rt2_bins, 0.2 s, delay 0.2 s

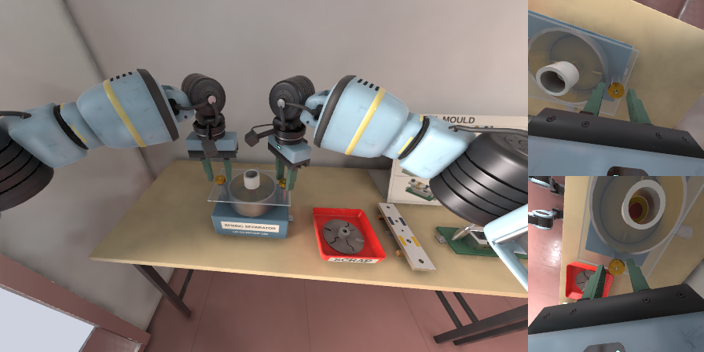R 585 -37 162, -1 0 -100, 87 49 -1, 39. L 593 140 164, -1 0 -100, -3 100 0, 39. Base. Head 2 39. Camera 224 4 465, 78 3 -63, 4 -100 0

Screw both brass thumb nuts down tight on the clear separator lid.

0 121 109 148 132 108 133 95 123 148 147 126 108 137 97 128 128 128 128 128
